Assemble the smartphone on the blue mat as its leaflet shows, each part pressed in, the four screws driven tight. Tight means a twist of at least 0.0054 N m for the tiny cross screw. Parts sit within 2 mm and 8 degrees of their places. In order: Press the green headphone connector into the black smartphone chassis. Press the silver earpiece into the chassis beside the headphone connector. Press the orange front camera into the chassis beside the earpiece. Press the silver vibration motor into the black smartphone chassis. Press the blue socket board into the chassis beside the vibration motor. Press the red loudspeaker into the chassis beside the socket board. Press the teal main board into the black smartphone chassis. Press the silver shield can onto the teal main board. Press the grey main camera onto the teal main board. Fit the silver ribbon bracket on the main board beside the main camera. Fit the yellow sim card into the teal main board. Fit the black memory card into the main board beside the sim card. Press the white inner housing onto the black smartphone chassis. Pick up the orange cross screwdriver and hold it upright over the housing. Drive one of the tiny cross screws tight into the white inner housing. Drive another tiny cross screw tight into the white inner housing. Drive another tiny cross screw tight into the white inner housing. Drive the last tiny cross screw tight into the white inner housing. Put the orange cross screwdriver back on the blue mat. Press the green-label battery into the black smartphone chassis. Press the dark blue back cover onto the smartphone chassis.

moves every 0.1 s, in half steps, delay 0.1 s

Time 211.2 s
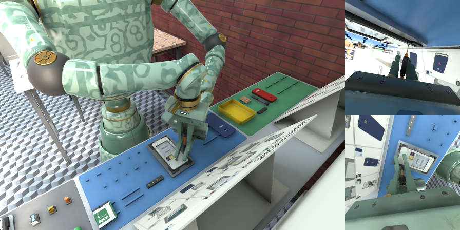C540 R504612357499600501407499537017e433550345 L499627348464545418592500460016e541576457

hold
R499492502 L507500517
R499486502 L513500531
R499488502 L512498531
R499494502 L506498521
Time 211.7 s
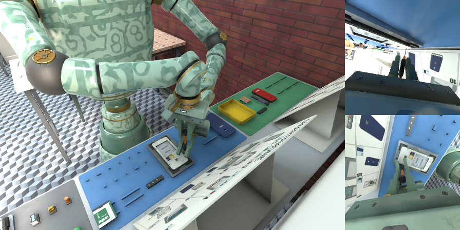C540 R504611357499600501407499537017e433550345 L501627352465545418592500460016e542576460

L503500511
hold
R499498502
hold
hold
hold
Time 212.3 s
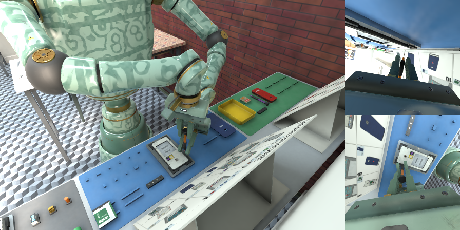C540 R504610357499600501407499537017e433549345 L502627354465545418592500460016e543575462

hold
R498502499
R497506497 L498498501502500501500
R497506497
R498506499
L500500500
R500502500
